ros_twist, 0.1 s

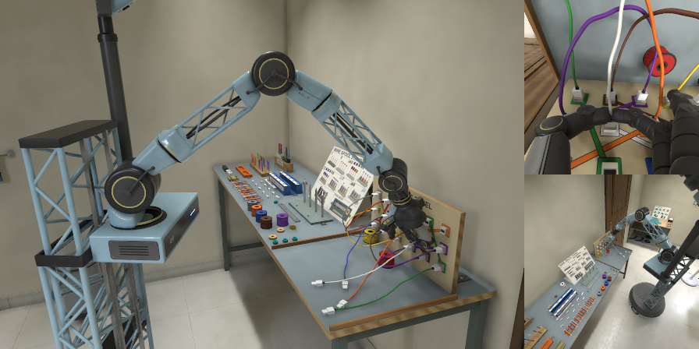R 910 182 124, 38 21 -90, -43 90 2, 0, tips 0 -13 156, 30 100 174, 0 9 158, -30 105 171. Base. Camera 555 -997 719, -12 95 -29, 99 11 -4

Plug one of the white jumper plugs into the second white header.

twist: {linear: {x: -0.026, y: -0.015, z: -0.001}, angular: {x: 0.00, y: 0.00, z: 0.00}}
gripper: {position: 0.015}
thumb: {thumb_x: 0.000, thumb_y: -0.111, thumb_z: 0.031}
index: {index_x: 0.000, index_y: 0.058, index_z: -0.049}
middle: {middle_x: 0.000, middle_y: 0.170, middle_z: 0.051}
ring: {ring_x: 0.000, ring_y: 0.025, ring_z: -0.023}
cmd_vel: {linear: {x: 0.000, y: 0.000}, angular: {z: 0.00}}
